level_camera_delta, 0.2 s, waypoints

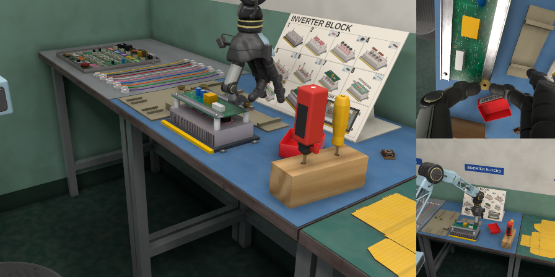R 98 361 1073, 0 100 0, 73 0 68, 15, tips 0 -22 158, 30 95 176, 0 17 160, -30 97 176. Base. Camera 457, 0 40 92, 100 0 0

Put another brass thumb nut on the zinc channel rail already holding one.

R499499502500500500499t500499500i500500500r500500500
